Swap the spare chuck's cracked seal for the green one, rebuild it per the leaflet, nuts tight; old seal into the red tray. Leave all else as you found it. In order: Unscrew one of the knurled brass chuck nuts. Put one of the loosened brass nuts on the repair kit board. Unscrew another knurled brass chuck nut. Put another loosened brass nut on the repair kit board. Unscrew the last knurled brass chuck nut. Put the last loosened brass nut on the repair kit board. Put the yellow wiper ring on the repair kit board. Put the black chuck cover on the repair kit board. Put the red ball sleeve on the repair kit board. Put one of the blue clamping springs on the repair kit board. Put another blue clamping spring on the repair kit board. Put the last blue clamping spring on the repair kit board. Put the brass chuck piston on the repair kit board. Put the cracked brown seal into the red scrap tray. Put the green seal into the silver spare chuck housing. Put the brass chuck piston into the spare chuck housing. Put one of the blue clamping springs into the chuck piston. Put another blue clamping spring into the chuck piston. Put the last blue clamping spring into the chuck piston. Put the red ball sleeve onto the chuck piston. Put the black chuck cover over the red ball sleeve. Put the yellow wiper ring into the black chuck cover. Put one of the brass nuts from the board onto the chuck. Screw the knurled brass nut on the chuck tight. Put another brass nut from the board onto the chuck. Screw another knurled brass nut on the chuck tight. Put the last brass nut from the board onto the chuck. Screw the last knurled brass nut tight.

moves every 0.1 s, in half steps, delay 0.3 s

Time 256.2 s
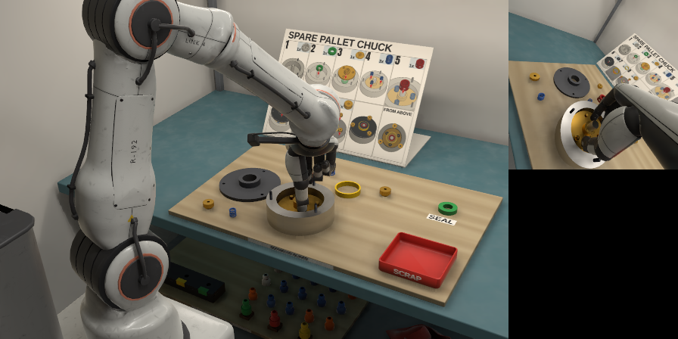C529 R516676538500600500500500600024t521535676i521598678m509562605r486557594l470555584e458551450

Rt501511497i501489496m500500496r500500496l501501497
Rt502519495i503481494m500500495r500500496l501501496
Ri503483495m500500495r500500496l501501496
Rm500500495r500500496l501501497
Rm500500496r500501496l501501497
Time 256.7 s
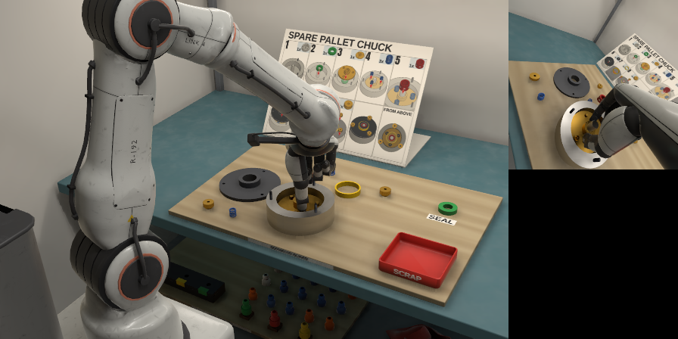C529 R516676538500600500500500600012t521542676i522589678m509562604r486557592l470556583e458551450

Rm500500496r500501496l500501497
Rm500500496r500501496l500500497
Rm500500496r500501496l500501497
Rm500500496r500501496l500501497
Rm500501496l500501497
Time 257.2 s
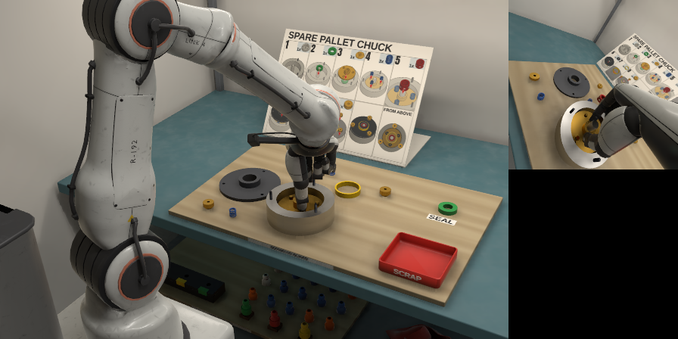C529 R516676538500600500500500600011t521543676i522588678m509562596r486558586l470558577e458551450

Rr499502498l500501498
hold
hold
R501492498m500501499r500502499
R501484498
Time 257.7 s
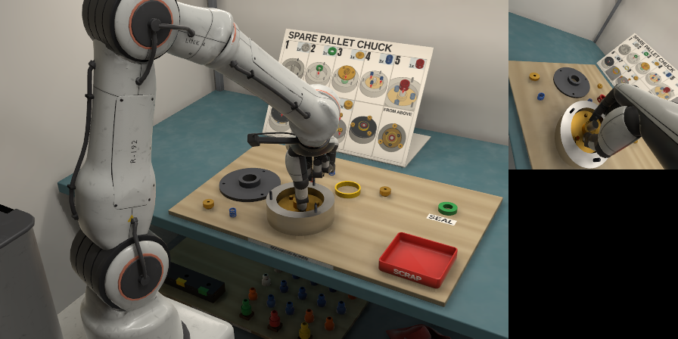C529 R516676538500600501500499600011t521543676i522588678m509563590r486559580l469559573e458551450

R501476498
R499472497
R498470499
R500470500
R501472498
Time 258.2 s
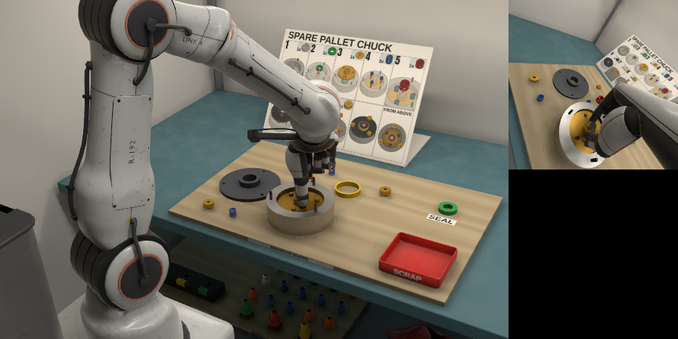C529 R516674538500600501500499600012t521543676i522589678m510564589r486561579l469560572e457551449

R499474497
R499474497
R501474498
R501474498
R505472498
